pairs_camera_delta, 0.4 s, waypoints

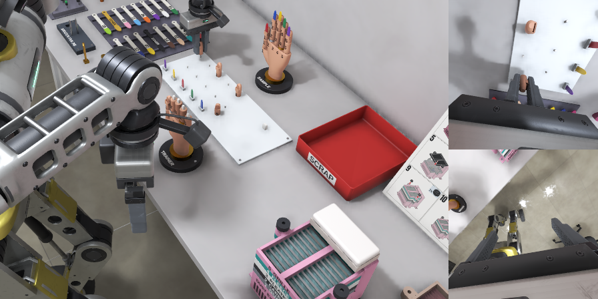R -123 61 766, -6 69 72, 10 72 -68, 110. L -70 -296 1538, -5 69 72, -84 36 -41, 15. Base. Camera 1758, 6 -69 -72

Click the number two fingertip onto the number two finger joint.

R: position x=+0 y=+0 z=+0 | L: position x=-14 y=+50 z=-136 rotation rx=-0.1 ry=-0.1 rz=+0.1 grip=-15 | base forward=+0 left=+0 turn_left=+0.0
